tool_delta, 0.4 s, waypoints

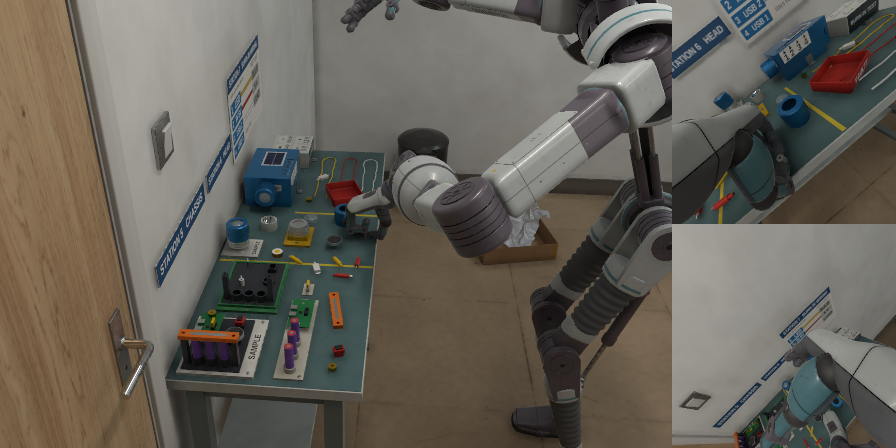R 70 435 1590, -53 51 -67, -62 30 72, 119, tips 21 -14 152, 30 130 154, 6 130 155. L 68 1010 1569, -1 100 0, 96 1 -27, 2, tips 25 -41 132, 27 -72 133, 9 -54 85. Base. Camera 1807, 0 52 85, 100 1 0

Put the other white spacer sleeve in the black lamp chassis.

R501500500500500500500 L500502494500500500498t500498500i500502501m500500496 B500500500
